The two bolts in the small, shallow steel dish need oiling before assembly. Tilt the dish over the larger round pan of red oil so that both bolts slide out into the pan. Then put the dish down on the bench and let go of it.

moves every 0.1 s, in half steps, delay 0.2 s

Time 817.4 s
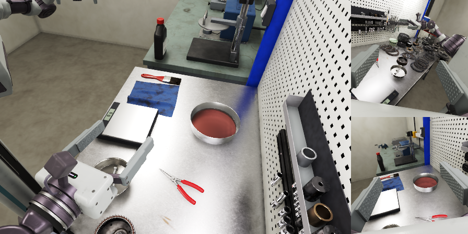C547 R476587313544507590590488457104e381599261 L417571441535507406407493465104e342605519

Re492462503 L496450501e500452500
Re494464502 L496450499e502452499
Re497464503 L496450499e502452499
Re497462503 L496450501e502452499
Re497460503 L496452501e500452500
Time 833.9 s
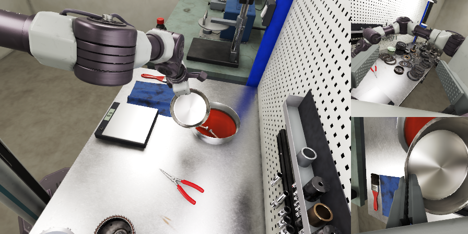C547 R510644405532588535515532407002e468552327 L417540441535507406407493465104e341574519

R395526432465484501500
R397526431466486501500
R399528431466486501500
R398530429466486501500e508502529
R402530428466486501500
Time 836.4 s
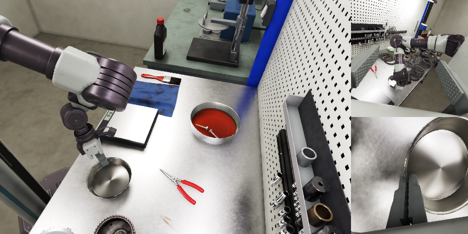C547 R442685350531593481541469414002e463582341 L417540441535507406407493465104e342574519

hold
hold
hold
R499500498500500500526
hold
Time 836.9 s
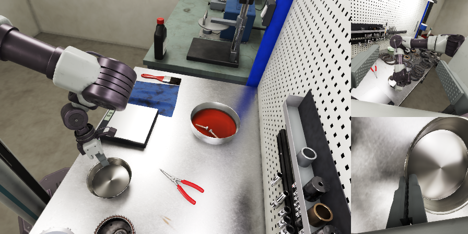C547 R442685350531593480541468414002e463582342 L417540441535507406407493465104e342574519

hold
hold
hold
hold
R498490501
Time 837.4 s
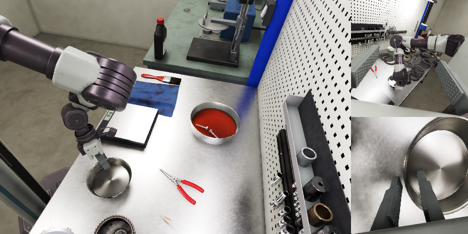C547 R443685350531593480541468414032e463582341 L417540441535507406407493465104e342574519

R496470501
R497446503500500500540
R499424503500500500540e523446537
R508412504500500500540e525424544
R521406506500500500540e527398542
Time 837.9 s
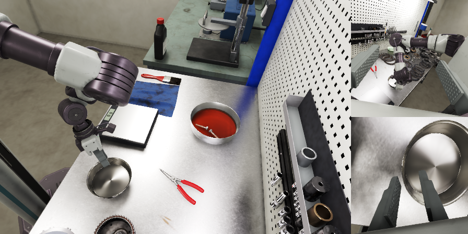C547 R442677351531593480541468414036e465577345 L417540441535507406407493465104e342574519

R534414506498500501533e523394513
R539428504
R532448502
R517472501
hold
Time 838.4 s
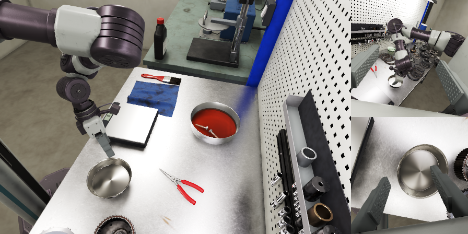C547 R450658352531593480541468414078e470555346 L417540442535507406407493465104e342574519

hold
hold
hold
hold
hold
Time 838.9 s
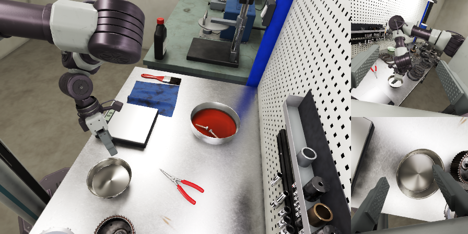C547 R451657352531593480541468415078e470554346 L417540442535507406407493465104e342574519

hold
hold
hold
hold
hold
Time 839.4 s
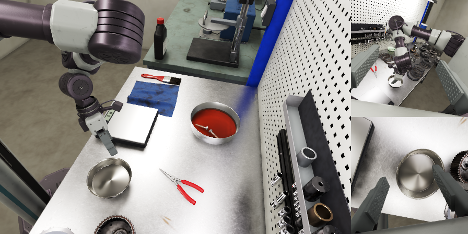C547 R451657352531593480541468415078e470554346 L417540441535507406407494465104e342574519

hold
hold
hold
hold
hold
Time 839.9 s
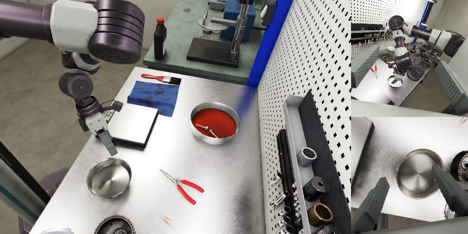C547 R451657352531593480541468415078e470554346 L417540441535507406407493465104e342574519

hold
hold
hold
hold
hold
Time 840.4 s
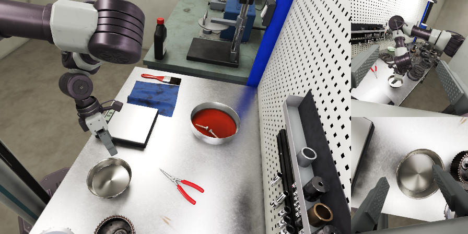C547 R451657352531593480541468415078e470554346 L417540441535507406407493465104e342574519

done
